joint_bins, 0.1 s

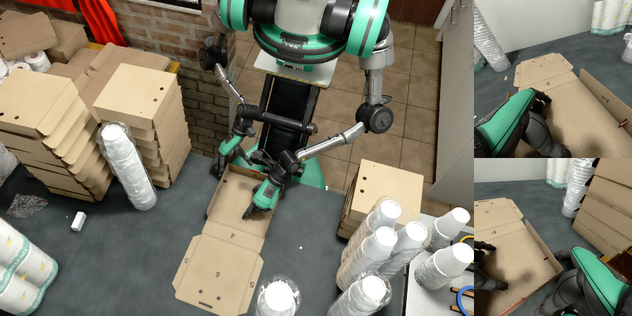R joints -1 24 -40 118 -17 -84 109, 384 -95 40, 26 36 -90, 59 -80 -15, 96, tips 15 -12 123, 21 106 124, 4 106 126, -12 106 122, -28 104 102. L joints 25 24 -51 90 16 -45 62, 490 -1 13, 1 -44 -90, -100 -2 0, 70, tips 15 12 123, 15 -102 124, 6 -44 74, -10 -40 67, -21 -39 59. Torso joints 332. Base. Camera 1053 185 1192, -51 -21 -83, -35 94 -2

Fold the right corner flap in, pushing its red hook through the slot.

128 128 128 128 128 128 128 255 128 128 128 128 128 128 128 128 128 128 128 128 128 128 128 128 128 128 128 128 128 128 146 128 128 128 129 128 128 128 128 128 128 128 128 128 128 128 128 128 128 128
